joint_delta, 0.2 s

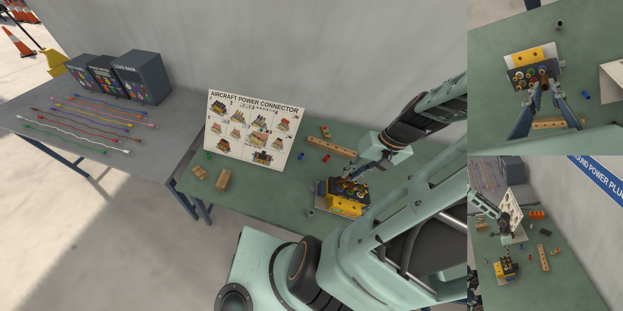R joints 13 13 -10 120 3 48 -25, 394 -148 158, 0 0 -100, 0 100 0, 19. Torso joints 370. Base. Camera -11 160 657, 55 20 -81, 33 -94 0

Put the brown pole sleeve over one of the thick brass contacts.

R502514502509504476496494
